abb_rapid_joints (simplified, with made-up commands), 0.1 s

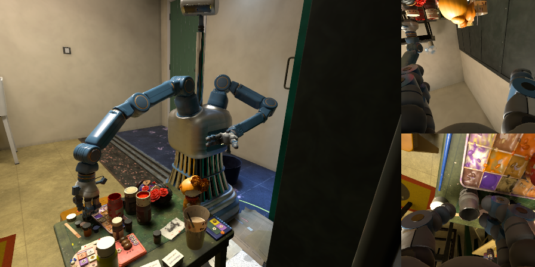R joints 79 78 24 30 -35 46 -80, 231 -788 508, 7 -16 -98, 95 31 2, 33, tips 0 -29 116, 15 27 117, -15 27 117. L joints 32 98 40 116 123 34 28, 387 -204 700, 38 -93 -4, 93 37 4, 115, tips 0 72 116, 15 -70 117, -15 -71 117. Torso joints 10. Camera 1034 -932 1042, -71 64 -29, 66 75 4
T_ROB_R: MoveAbsJ [78.9,77.5,24.2,29.8,-34.9,46.4,-80.5], v10, fine, tool0;
T_ROB_R: g_MoveTo 33.2;
T_ROB_R: Set_thumb [0.0,-28.6,115.7];
T_ROB_R: Set_index [15.2,27.0,117.0];
T_ROB_R: Set_middle [-15.2,27.2,117.4];
T_ROB_L: MoveAbsJ [31.9,98.2,40.4,116.1,123.3,34.3,28.4], v10, fine, tool0;
T_ROB_L: g_MoveTo 114.6;
T_ROB_L: Set_thumb [0.0,71.8,115.6];
T_ROB_L: Set_index [15.0,-70.3,117.1];
T_ROB_L: Set_middle [-15.4,-70.5,117.3];
Set_torso [10.1];

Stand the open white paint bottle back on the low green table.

T_ROB_R: MoveAbsJ [80.0,72.9,23.3,37.5,-35.3,43.9,-77.8], v400, fine, tool0;
T_ROB_R: g_MoveTo 47.7;
T_ROB_R: Set_thumb [0.0,-37.7,115.7];
T_ROB_R: Set_index [15.2,36.1,117.0];
T_ROB_R: Set_middle [-15.2,35.7,117.4];
T_ROB_L: Set_thumb [0.0,71.5,115.7];
T_ROB_L: Set_index [14.7,-70.7,117.0];
T_ROB_L: Set_middle [-15.3,-70.1,116.9];
